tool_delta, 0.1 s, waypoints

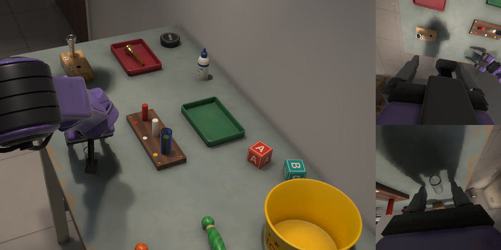R -189 735 822, -22 80 56, -93 0 -36, 60. L -244 475 1041, 0 100 0, 44 0 -90, 94. Camera 762, 3 64 77, 100 -5 0

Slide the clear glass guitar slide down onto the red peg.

R502499505501500501500 L500500500
